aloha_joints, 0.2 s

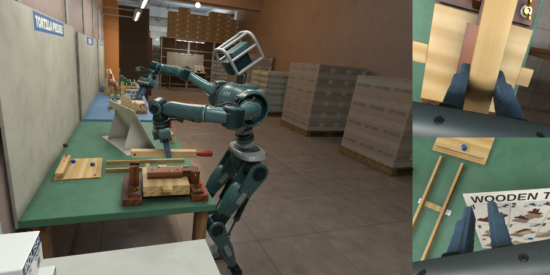R joints 121 52 -106 97 -77 62 12, 559 -212 1138, 48 30 -82, 53 -85 0, 18. L joints 94 53 -93 87 -80 102 -148, 463 318 984, -24 0 -97, 3 100 -1, 30. Torso joints 394. Base. Camera 649 1372 1387, -30 -91 -29, -95 29 8
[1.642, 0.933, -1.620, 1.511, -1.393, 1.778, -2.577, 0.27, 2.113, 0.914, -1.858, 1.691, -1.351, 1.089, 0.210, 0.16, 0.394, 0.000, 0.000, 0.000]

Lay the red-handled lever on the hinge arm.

[1.644, 0.933, -1.619, 1.511, -1.393, 1.780, -2.576, 0.16, 2.114, 0.915, -1.858, 1.692, -1.351, 1.089, 0.211, 0.16, 0.394, 0.000, 0.000, 0.000]
